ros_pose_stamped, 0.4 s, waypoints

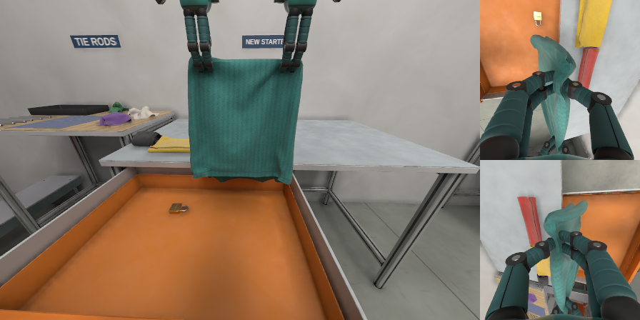R 627 -110 453, 29 0 -96, -96 3 -29, 2, tips 0 -13 145, 12 5 147, -12 6 147. L 633 79 454, 28 -2 -96, 96 -3 29, 2, tips 0 9 144, 12 -11 146, -12 -10 146. Base. Head 0 26. Camera 200 0 415, 90 0 -43, 0 -100 0
right_pose: {position: {x: 0.6275, y: -0.1104, z: 0.4533}, orientation: {x: -0.690, y: 0.709, z: -0.102, w: 0.103}}
right_gripper: {position: 0.0018}
right_thumb: {thumb_x: 0.0000, thumb_y: -0.0133, thumb_z: 0.1453}
right_index: {index_x: 0.0115, index_y: 0.0052, index_z: 0.1468}
right_middle: {middle_x: -0.0115, middle_y: 0.0061, middle_z: 0.1469}
left_pose: {position: {x: 0.6326, y: 0.0788, z: 0.4541}, orientation: {x: 0.710, y: 0.689, z: 0.095, w: 0.109}}
left_gripper: {position: 0.0021}
left_thumb: {thumb_x: 0.0000, thumb_y: 0.0087, thumb_z: 0.1443}
left_index: {index_x: 0.0115, index_y: -0.0115, index_z: 0.1458}
left_middle: {middle_x: -0.0115, middle_y: -0.0096, middle_z: 0.1464}
base: {forward: 0.0000, left: 0.0000, turn_left: 0.000}
head: {pan: 0.000, tilt: 0.449}

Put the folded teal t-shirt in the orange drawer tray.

right_pose: {position: {x: 0.6813, y: -0.1118, z: 0.3698}, orientation: {x: -0.678, y: 0.700, z: -0.159, w: 0.159}}
right_gripper: {position: 0.0000}
right_thumb: {thumb_x: 0.0000, thumb_y: 0.0138, thumb_z: 0.1299}
right_index: {index_x: 0.0115, index_y: -0.0160, index_z: 0.1353}
right_middle: {middle_x: -0.0115, middle_y: -0.0160, middle_z: 0.1353}
left_pose: {position: {x: 0.6868, y: 0.0780, z: 0.3698}, orientation: {x: 0.698, y: 0.681, z: 0.148, w: 0.163}}
left_gripper: {position: 0.0000}
left_thumb: {thumb_x: 0.0000, thumb_y: -0.0157, thumb_z: 0.1295}
left_index: {index_x: 0.0115, index_y: 0.0081, index_z: 0.1365}
left_middle: {middle_x: -0.0115, middle_y: 0.0116, middle_z: 0.1359}
base: {forward: 0.0000, left: -0.0003, turn_left: 0.000}
head: {pan: 0.001, tilt: 0.449}
